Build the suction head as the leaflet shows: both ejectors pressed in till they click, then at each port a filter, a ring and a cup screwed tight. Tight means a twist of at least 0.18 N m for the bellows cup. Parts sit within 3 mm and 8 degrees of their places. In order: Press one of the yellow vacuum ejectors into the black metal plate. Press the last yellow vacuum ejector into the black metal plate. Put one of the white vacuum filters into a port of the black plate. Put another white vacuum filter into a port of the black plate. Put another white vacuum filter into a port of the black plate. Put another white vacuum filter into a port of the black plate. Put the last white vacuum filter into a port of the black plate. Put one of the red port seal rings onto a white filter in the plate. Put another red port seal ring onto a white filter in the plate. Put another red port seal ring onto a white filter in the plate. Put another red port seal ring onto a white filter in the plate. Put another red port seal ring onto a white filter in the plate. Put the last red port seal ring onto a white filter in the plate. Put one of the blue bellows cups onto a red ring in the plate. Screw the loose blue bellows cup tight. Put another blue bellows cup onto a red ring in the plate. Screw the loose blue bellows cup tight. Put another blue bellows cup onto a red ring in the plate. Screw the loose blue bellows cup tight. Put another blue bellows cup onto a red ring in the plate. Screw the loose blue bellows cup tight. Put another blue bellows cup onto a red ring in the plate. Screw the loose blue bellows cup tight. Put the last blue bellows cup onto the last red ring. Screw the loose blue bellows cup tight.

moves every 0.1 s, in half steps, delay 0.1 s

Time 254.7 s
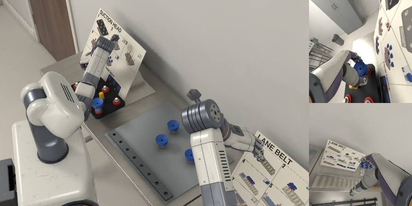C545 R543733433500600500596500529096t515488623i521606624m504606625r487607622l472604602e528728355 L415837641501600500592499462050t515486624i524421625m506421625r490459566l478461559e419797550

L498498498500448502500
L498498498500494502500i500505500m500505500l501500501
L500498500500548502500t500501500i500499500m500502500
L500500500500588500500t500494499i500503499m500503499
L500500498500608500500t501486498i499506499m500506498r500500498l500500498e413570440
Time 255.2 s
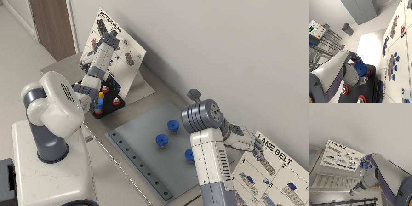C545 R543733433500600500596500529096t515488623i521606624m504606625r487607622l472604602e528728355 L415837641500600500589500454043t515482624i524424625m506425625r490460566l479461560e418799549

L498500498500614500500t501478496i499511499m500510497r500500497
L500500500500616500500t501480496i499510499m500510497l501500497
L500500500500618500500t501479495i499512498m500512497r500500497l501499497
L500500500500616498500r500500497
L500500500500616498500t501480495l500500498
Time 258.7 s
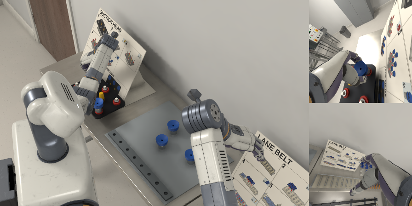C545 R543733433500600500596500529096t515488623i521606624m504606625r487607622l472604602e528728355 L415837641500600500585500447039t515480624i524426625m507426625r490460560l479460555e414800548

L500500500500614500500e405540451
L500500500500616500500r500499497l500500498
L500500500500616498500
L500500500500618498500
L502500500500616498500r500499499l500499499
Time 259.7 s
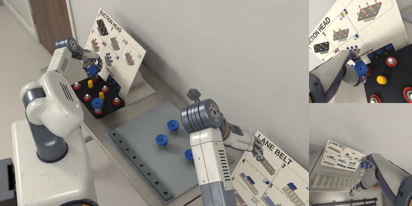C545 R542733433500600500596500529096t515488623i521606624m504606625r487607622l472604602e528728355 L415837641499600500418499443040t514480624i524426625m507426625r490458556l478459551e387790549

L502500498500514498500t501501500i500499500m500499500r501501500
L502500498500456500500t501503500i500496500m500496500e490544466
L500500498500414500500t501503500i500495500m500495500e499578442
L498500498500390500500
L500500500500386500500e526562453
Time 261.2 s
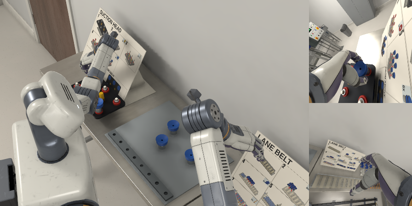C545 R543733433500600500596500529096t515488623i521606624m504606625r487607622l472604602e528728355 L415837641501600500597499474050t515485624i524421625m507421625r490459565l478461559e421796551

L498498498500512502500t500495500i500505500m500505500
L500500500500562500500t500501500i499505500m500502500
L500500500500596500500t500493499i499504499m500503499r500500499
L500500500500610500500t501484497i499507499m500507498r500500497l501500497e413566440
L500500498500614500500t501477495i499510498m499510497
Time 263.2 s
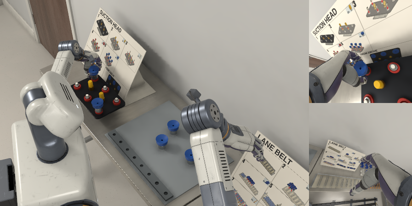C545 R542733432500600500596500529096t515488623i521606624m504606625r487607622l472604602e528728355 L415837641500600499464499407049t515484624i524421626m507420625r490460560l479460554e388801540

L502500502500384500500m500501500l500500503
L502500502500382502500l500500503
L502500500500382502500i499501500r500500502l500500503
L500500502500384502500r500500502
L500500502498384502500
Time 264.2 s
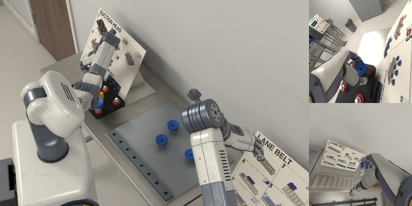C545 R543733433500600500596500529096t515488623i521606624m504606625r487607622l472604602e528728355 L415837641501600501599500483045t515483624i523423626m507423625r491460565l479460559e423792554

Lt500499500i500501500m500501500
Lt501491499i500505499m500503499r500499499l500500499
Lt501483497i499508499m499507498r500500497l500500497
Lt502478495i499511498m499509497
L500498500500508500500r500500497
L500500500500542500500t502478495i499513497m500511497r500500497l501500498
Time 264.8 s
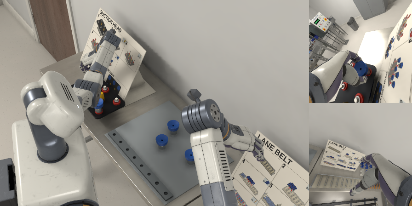C545 R543733433500600500596500529096t515488623i521606624m504606625r487607622l472604602e528728355 L415837641500600500599500484040t515480624i524425626m506426625r491460563l479460557e423791554

L500500500500580500500l501499498
L500500500500606500500r500500497l500499498e415576440
L500500500500612500500m500510497r499500497l500500498
L500500500500616500500
L500500500500616498500r500499498l500499498
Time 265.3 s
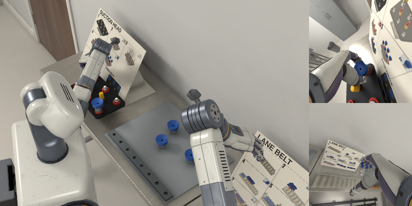C545 R542733433500600500596500529096t515488623i521606624m504606625r487607622l472604602e528728355 L415837641500600500559500419039t515480624i524426625m506427625r490460559l479460554e404806542

L500500498500616498500
L500500498500616498500
L500500498500614500500r499499499l500499499
L500500498500612498500
L502500498500610498500
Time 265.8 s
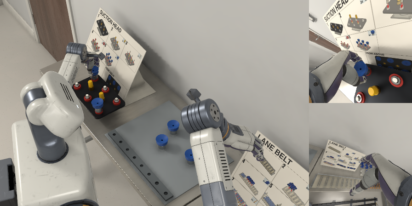C545 R543733433500600500596500529096t515488623i521606624m504606625r487607622l472604602e528728355 L415837641499600499470499405039t515480624i524425625m506426625r490459557l479458552e389802540

L502500498500608498500t501480495r500499499l500500499
L500498498500582498500t501490498i499506499m500505499r500499500
L500498498t501500500i500499500m500499500r500500501l500500501
L500498498498482500500t501502500i500497500m500497500r500501501l500500501
L500500498498432500500t500504500i500495500m500495500
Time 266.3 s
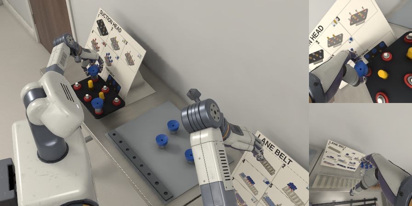C545 R543733433500600500596500529096t515488623i521606624m504606625r487607622l472604602e528728355 L415837641500600500414500449042t514482624i524425625m506426625r490458557l478458552e388790550

L500500498500404500500
L500500498502394500500i500498500e501560446
L502500500502392500500
L502502502500388500500r500500503l501502502
L502500502500384500500r500500504l500501502
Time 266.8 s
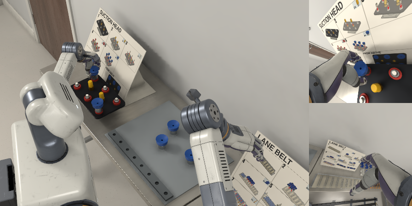C545 R543733432500600500596500529096t515488623i521606624m504606625r487607622l472604602e528728355 L415837641500600500482500402049t514485624i524421625m506421625r490459557l478458552e390803539

L502500502500384502500r500501503l501502505
L502500500500382502500r500499504
L500500500500382502500r500500504l500500503
L500498502498386502500l500500502
L500500502498394502500r500500502l500500502
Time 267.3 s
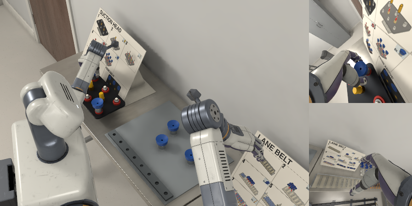C545 R543733433500600500596500529096t515488623i521606624m504606625r487607622l472604602e528728355 L415837641501600501575499434049t515485624i524421625m506421625r490459564l478460557e412801546

L500498500498402502500t500495500i500505500m501505500r500501502l501501502
L498500498498436502500
L498498498498480502500i500505500
L498500498498534500500t501500500i500502500m500501500
L500500498500578500500t501492499i499503499m499503499r500499499l500500499
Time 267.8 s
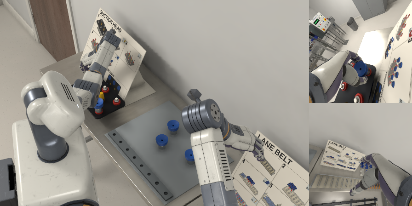C545 R543733433500600500596500529096t515488623i521606624m504606625r487607622l472604602e528728355 L415837641500600500598500481043t515483624i524425625m507425625r490460566l479461559e421793553

L500500498500604500500t501484497i499507499m499507498r500500497l500500497e413576440
L500500498500614500500t501478495i499510498m500510497l501500497
L500500500500616500500i499511498m500510497r500500497
L498500500500618500500t500480496i499512498m500511497r500500497l501499498
L500500500500618498500l500500498
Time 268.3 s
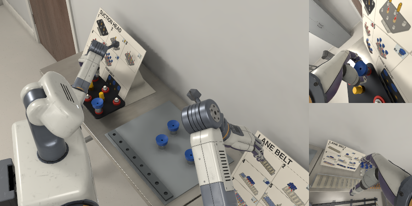C545 R543733433500600500596500529096t515488623i521606624m504606625r487607622l472604602e528728355 L415837641500600499552500415040t516480624i524425625m506425625r490460563l479461557e403805542

L500500500500616498500r500500497l500500498
L500500500500612498500r500500497l500500498
L500500500500610498500
L500500500500608498500t500480495i499512498r500499497l500499498
L500500500500608498500
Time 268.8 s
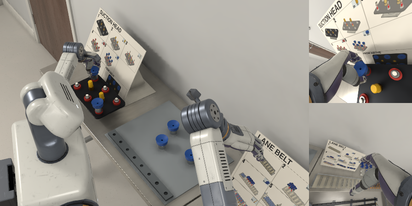C545 R543733433500600500596500529096t515488623i521606624m504606625r487607622l472604602e528728355 L415837641499600500447499415040t515480624i524425625m506425625r490460559l479460553e385796544

L500500500500590496500t500489498i499507499m500506499r500500499
L502498500500548496500t501499500i500501500m500501500r500501501l500501501
L502498500500494498500t501502500i500498500m500498500
L502500498498442500500t501503500i500495500m500496500r500500501e496554458
L500500498500406500500t501502500m500496500e503576440
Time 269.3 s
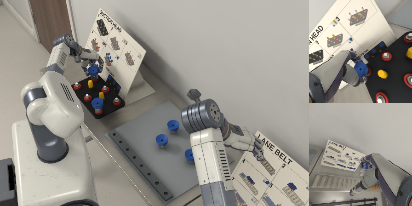C545 R543733433500600500596500529096t515488623i521606624m504606625r487607622l472604602e528728355 L415837641500600500415500447043t514483624i524425625m506425625r491460558l478461553e387789551

L500500500500390500500i500498500
L500498500500386500500t500502500r500500501l500500501
L502500502500384500500r500500503l500500502
L502500502502384502500r500500504
L502500502500382502500
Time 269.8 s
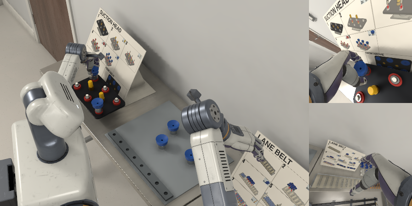C545 R543733432500600500596500529096t515488623i521606624m504606625r487607622l472604602e528728355 L415837641501600499489499401049t515485624i524421625m506421625r491460560l478461554e392804539

L502498502500382502500r499499503l501500502
L500500502500382502500r499499503
L500500502500386502500r500500502
L500498502498392502500r500500502l500500502
L500498500498400502500t500496500i500504500m500503500l500500503
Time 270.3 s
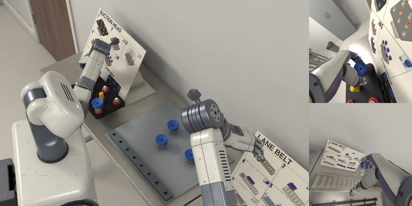C545 R543733433500600500596500529096t515488623i521606624m504606625r487607622l472604602e528728355 L415838641502600500585499447049t515485624i524421625m506421625r490460565l479461557e418799549

L498496500498432502500t500495500i500505500m500505500
Lt500495500i500505500
Lt500496500i500505500m500505500
Lt500495499i499502499m500502499
Lt501486498i499506499m500505498r500500497l500500497
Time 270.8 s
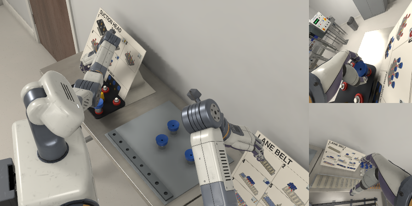C545 R543733433500600500596500529096t515488623i521606624m504606625r487607622l472604602e528728355 L415837641501600500599499484042t515482624i524425626m506425626r490460566l479461560e424790555

Lt501478495i499509498m500509497l501500497
Li499510498r500500497
Lt501478495i499511498m500510497r500500497l501499497
Lm500511497
L498498498r500500497
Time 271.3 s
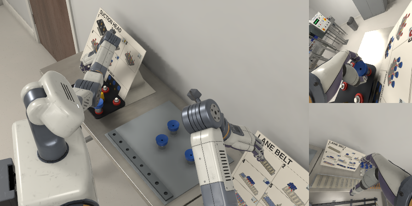C545 R543733433500600500596500529096t515488623i521606624m504606625r487607622l472604602e528728355 L415837641501600500599499483040t515480624i524426625m506426625r490460562l479460556e424790555

Lr500500497l500500498
hold
hold
L498498500500542500500i498511498m500510498r500499498l500499498
L498498500500584500500
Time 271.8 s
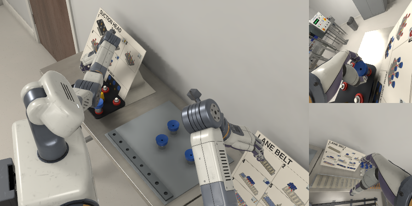C545 R543733433500600500596500529096t515488623i521606624m504606625r487607622l472604602e528728355 L415837641501600500598499481039t515481624i524426625m506426625r490460559l479460553e422793553

L498498498502606500500
L498498498502612500500m500510497r500499499l500499499
L498498498500618500500e405538453
L498498498500618500500
L498500498500618500500r499499499
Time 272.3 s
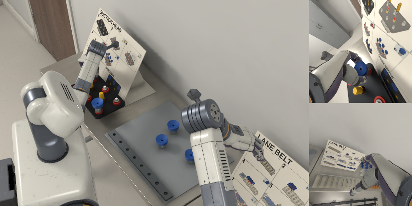C545 R543733433500600500596500529096t515488623i521606624m504606625r487607622l472604602e528728355 L415837641500600499550499413039t516481624i524426625m506426625r490458557l478458551e405806541

L498500498502618498500
L498498498500616498500
L498498498500612498500
L500498500500612498500
L500498498500610498500t500480495r500499500
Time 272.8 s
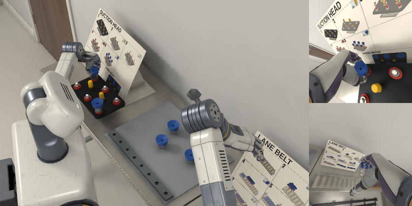C545 R543733433500600500596500529096t515488623i521606624m504606625r487607622l472604602e528728355 L415837641499600499444499417039t516480624i524426625m506426625r490458556l478458551e387797544

L500498498500582498500t500490498i499506499m500505499
L500498498500538498500t501500500i500499500m500499500r500501500
L500498498500482498500t501502500i500497500m500498500r500501500
L498498498500432500500t500504500i500495500m500496500
L498500498500402500500m500496500e489568440
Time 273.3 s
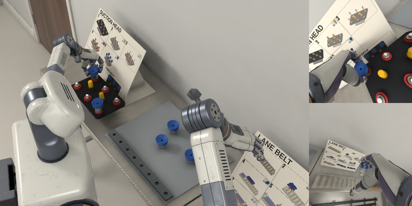C545 R543733433500600500596500529096t515488623i521606624m504606625r487607622l472604602e528728355 L415837641499600500416500446043t516482624i524424625m506424626r490458556l478458551e388790550

L500500500500394498500t500503500
L502500500500392498500
L504500502500390500500r500500501l500501501
L502502502500384502500t500501500i500501500m500501500r500502503l500500503
L502500502500382502500r500501506l500501504
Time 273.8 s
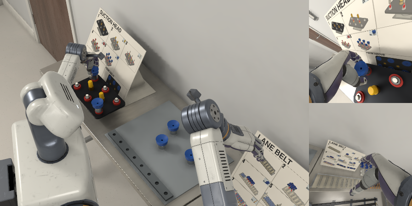C545 R543733433500600500596500529096t515488623i521606624m504606625r487607622l472604602e528728355 L415837641501600500501500400050t516485624i524420625m506420626r490458557l478459552e394805539

L502500500500382502500t499500500l501503504
L502500500498382502500r500500503l501502505
L500500500498386502500m501500500r500500502
L500500502498394502500r500500502
L500500500498402502500t500495500i500505500m500505500r500500504l500500502
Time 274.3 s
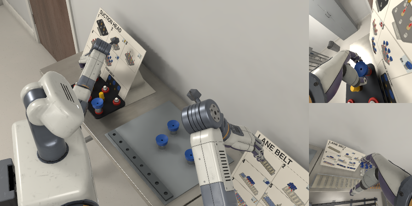C545 R543733433500600500596500529096t515488623i521606624m504606625r487607622l472604602e528728355 L415837641501600501586499449049t515485624i524421625m506421626r490460563l478461558e417798549

L500498498498436502500r500500503
L498498498498478502500t500495500i500505500m500505500
L498500500500534500500t500498500i500501500m500501500
L498500500500578500500t501490498i499505499m500504498r500500498l501500498
L498502498500604500500t501481496i499508498m500508497r500500497
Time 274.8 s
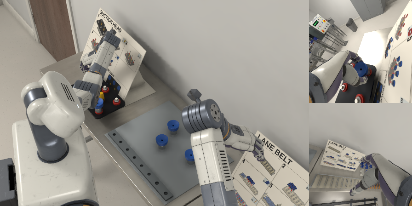C545 R543733433500600500596500529096t515488623i521606624m504606625r487607622l472604602e528728355 L415837641500600500597500475043t515483625i524425626m506425626r490460566l478461560e421793553

L498500498500612500500t501478495i499510498m500510497l501499497e407556445
L498500498500618500500t500478495i499511498m500510497r500500497l501500497
L498500498500618500500r500500497
L498500498500616498500l500500498
L498500498500618498500m500511497r500500497l500500498
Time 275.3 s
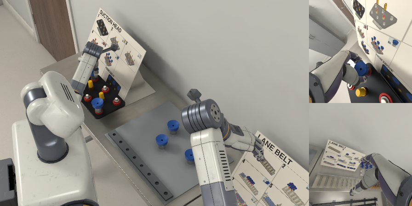C545 R543733433500600500596500529096t515488623i521606624m504606625r487607622l472604602e528728355 L415837641499600500533500406039t516480624i524426625m506426625r490460562l479461556e400806540

L498500500500616498500
L498500500500614498500i498512498r500499497l500499498
L498500498500612498500
L500500498500610498500
L500500500500586498500t500490498i500506499m500506499
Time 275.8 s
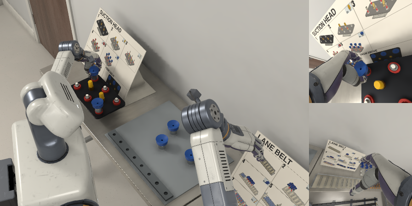C545 R543733433500600500596500529096t515488623i521606624m504606625r487607622l472604602e528728355 L415837641499600500430499428039t515480624i524425625m506426625r490459558l478460553e386793547

L500498500500544498500t501500500i501500500m500501500r500501501l500501501
L500498498498488500500t500502500i500498500m500498500
L498500498498436500500t500504500i500496500m500496500
L498500498500406500500e483566441
L500500498502396500500
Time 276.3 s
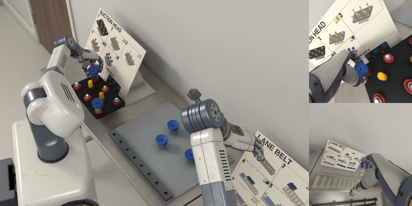C545 R543733433500600500596500529096t515488623i521606624m504606625r487607622l472604602e528728355 L415837641499600499424499435044t516482624i524423625m506423625r490460559l478460554e386792548

L502498500502412498500t499494500i499505500r500500507l501501506
L502498502500452498500t499494500i499501500
L502500502500504500500
L500502502500558502500t500498500i500502500m500502500
L498502500500592500500t501489498i500506499m500506499r500499499l500499499
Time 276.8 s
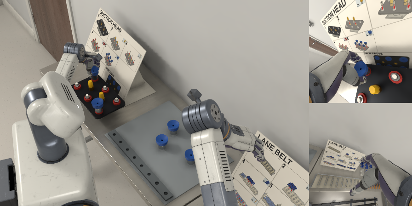C545 R543733433500600500596500529096t515488623i521606624m504606625r487607622l472604602e528728355 L415837641500600500463500407044t515481624i524422625m506422625r490460566l479462559e385799541

L498500502500604500500t501482496i499511498m500509498r500500497l501500497
L500500502500592498500t501487498i499507499m500506499r500500498l501500498
L502498502500554498500t500499500i500501500m500501500r500501501l500501501
L500498500500508498500t499503500i500497500m500497500r500500502
L500498500500454500500t499504500i500496500m500496500e486540465
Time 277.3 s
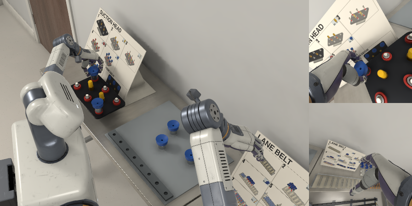C545 R543733433500600500596500529096t515488623i521606624m504606625r487607622l472604602e528728355 L415838641500600500413500450042t516480624i524424625m506424625r490460564l479462558e387788551

L500500498500414500500m500496500
L500500498500398500500i500499500m500499500
L502500500500398500500t500502500l500499500
L502500502500396500500e531542474
L502500502500392500500t500502500
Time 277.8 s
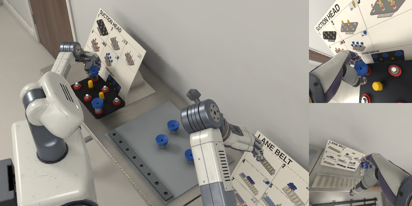C545 R543733432500600500596500529096t515488623i521606624m504606625r487607622l472604602e528728355 L415837641500600499472499404048t515484624i524420625m506420625r490460565l479461559e387801540

L502500500500392502500r500500501
L502500500500390502500
L500500500500390502500
L500500500500400502500t500495500i500505500m500505500
L500500500498438502500
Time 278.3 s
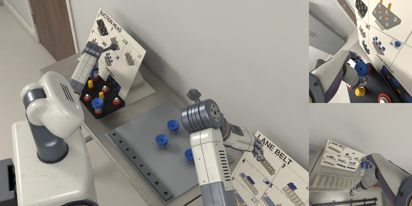C545 R543733432500600500596500529096t515488623i521606624m504606625r487607622l472604602e528728355 L415837641501600501562500421050t515485624i524421625m506420625r490460566l479461559e405804544

Li500505500
Lt500501500i500502500m500505500
Lt501495500i499502500m500502500r500500499
Lt501486498i499506499m500505499r500500497l500500498
Lt502478495i499509498m500507497l501500497
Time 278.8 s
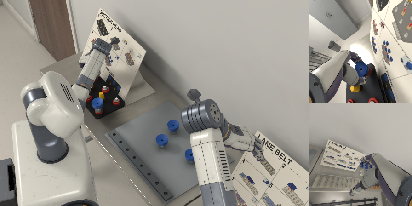C545 R542733433500600500596500529096t515488623i521606624m504606625r487607622l472604602e528728355 L415837641500600500575500434042t515483625i524425625m506426625r490460566l479461559e408802546

Lt501478495i499510498m500508497r500500497
L500500500500530500500t502478495i499512498m500510497r500500497l501499497
L500500502500574500500r500500497
L498500500500594500500r500500497l500500498e422514468
L498500500502582498500r500500497l500500498
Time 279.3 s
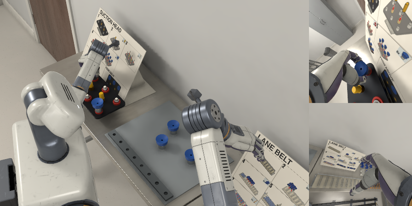C545 R543733433500600500596500529096t515488623i521606624m504606625r487607622l472604602e528728355 L415837641500600499558500419039t515480624i524425625m506427625r491460561l479460555e403804543

L500500500500568498500
L502500500500564500500t500478495r500499497l500499498
L502500500500564500500
L502500500500564498500
L502500500500564498500t496479495r499499499l500499499
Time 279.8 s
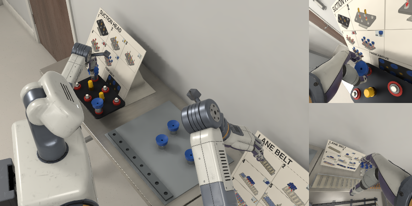C545 R543733433500600500596500529096t515488623i521606624m504606625r487607622l472604602e528728355 L414837641499600499497499400039t518480624i524425625m505427625r491459558l479460552e389803539

L504500500500564500500
L504500498500554500500t492479495i499513498r499499499l500499499
L502500500500486500500t490479495r500499499
Lt488479495r500498499
hold
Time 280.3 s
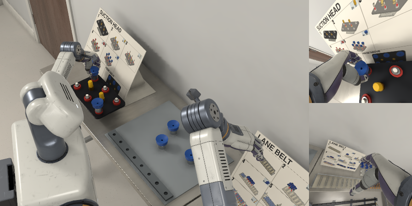C545 R542733433500600500596500529096t515488623i521606624m504606625r487607622l472604602e528728355 L415837641500600499469499405038t519480625i524426626m505427625r490458556l478458551e385800540

L500500500500500500500
hold
Lt495486497i499507499m501507499
Lt499497500i500502500m500502500
Lt500502500i500498500m500499500
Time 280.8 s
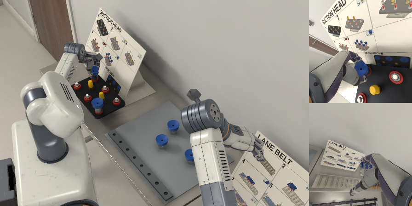C545 R543733433500600500596500529096t515488623i521606624m504606625r487607622l472604602e528728355 L415837641500600499472499404039t517480625i525425626m505426625r490457556l478458551e385800540

Lt500504500i500497500m500497500
Lt499507500i500494500m500493500r500501501l500500501
Lt498510499i499491499m501489499r500502503l501502503
Lt498507500i499494500m501493500r500503505l501502505
Lt499503500r500501506l500501503
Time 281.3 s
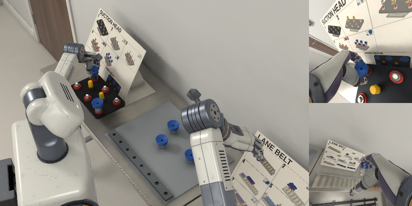C545 R543733433500600500596500529096t515488623i521606624m504606625r487607622l472604602e528728355 L415837641500600499471499404053t516487625i525419626m505420625r490458557l478459552e385800540

Lt499500500m501500500r500501504l500501502
Li500501500m501501500l500500502
Lr500500502
Lr500500502
L500492500r500500502l500500502
L500468500r500500502
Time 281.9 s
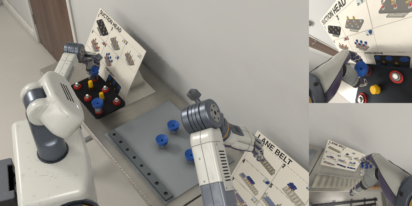C545 R543733433500600500596500529096t515488623i521606624m504606625r487607622l472604602e528728355 L415837641500600499471499404058t515490625i524417626m506417625r490460564l478460557e385800540

L504442498500502500500t500501500i500499500m500499500
L515420487500506500500l501500501
L533418472500512500500
L556432455500514500500
L573454442498516500500
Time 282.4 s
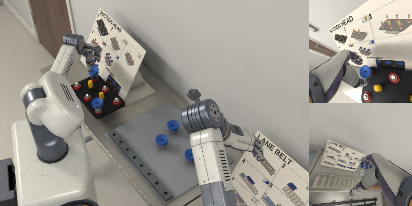C545 R543733433500600500596500529096t515488623i521606624m504606625r487607622l472604602e528728355 L419821638500600500466500406060t515491625i524416626m506416625r490460566l479460559e383797542

L585474434498516500500
L589486431500516500500
L589496431500516498500
L587498429498516498500
L587500431498516498500
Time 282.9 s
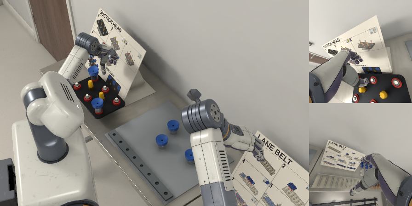C545 R543733433500600500596500529096t515488623i521606624m504606625r487607622l472604602e528728355 L441815621500600501453500412060t515491625i524416626m506416625r490460566l479460559e386802539

L587502431498516500500
L587502431498516500500
L587502431500516500500
L587502431500516498500
L587502431500516498500
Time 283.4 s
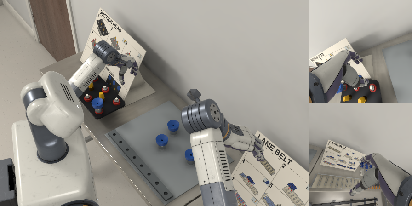C545 R543733433500600500596500529096t515488623i521606624m504606625r487607622l472604602e528728355 L461816604499600500442500418060t515491625i524416626m506416625r490460566l479460559e390804538

L587502431498518500500
L587502431498518500500
L585506434500516498500
L587510431500516498500
L585518434500516500500
